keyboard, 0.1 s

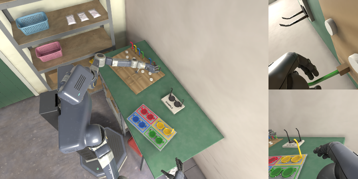R 226 1144 185, -30 59 75, 80 -27 53, 96, tips 15 -12 123, 21 106 124, 4 106 125, -13 107 122, -28 104 102. L 225 1177 1026, 84 23 49, -51 0 86, 19, tips 15 -30 124, 24 -64 125, 7 -64 125, -10 -40 66, -21 -39 59. Base. Camera 1274, 0 83 55, 100 0 0

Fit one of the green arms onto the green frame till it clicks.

L> x7 thumb 0 -2 0 index 0 3 0 middle 0 2 0
